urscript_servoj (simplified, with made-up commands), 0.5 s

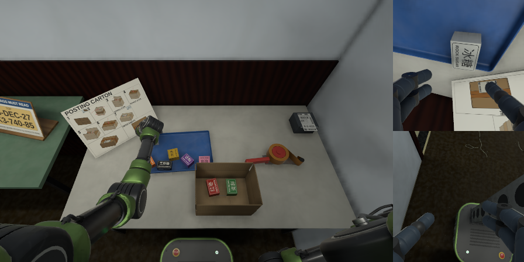R joints -106 -58 125 30 -100 -13, -36 -286 115, -59 2 -81, -19 97 15, 67, tips 0 -43 145, 12 41 146, -12 41 147. L joints -3 22 62 -41 -68 -57, 699 252 98, 51 -5 -86, -11 99 -12, 75, tips 0 47 146, 12 -45 147, -12 -45 146. Torso joints 724. Base. Head 0 55. Camera 105 -1 959, 57 0 -82, 0 -100 0
right: servoj([-1.8572, -1.0144, 2.1811, 0.5182, -1.7443, -0.2325])
right: rq_move(119)
right: set_thumb([0.000, -0.043, 0.145])
right: set_index([0.012, 0.041, 0.146])
right: set_middle([-0.012, 0.041, 0.147])
left: servoj([-0.0531, 0.3831, 1.0807, -0.7183, -1.1946, -0.9979])
left: rq_move(102)
left: set_thumb([0.000, 0.047, 0.146])
left: set_index([0.012, -0.045, 0.147])
left: set_middle([-0.012, -0.045, 0.146])
set_torso([0.724])
set_base([0.000, 0.000, 0.0000])
set_head([0.0013, 0.9600])

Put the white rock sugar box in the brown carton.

right: servoj([-1.8522, -1.0144, 2.1807, 0.5157, -1.7465, -0.2368])
right: rq_move(117)
right: set_index([0.012, 0.042, 0.146])
right: set_middle([-0.012, 0.042, 0.147])
left: servoj([-0.0580, 0.4509, 0.7774, -0.7993, -1.0267, -0.8137])
left: rq_move(138)
left: set_thumb([0.000, 0.038, 0.146])
left: set_index([0.012, -0.036, 0.147])
left: set_middle([-0.012, -0.036, 0.147])
set_base([0.000, 0.000, -0.0002])
set_head([0.0025, 0.9603])
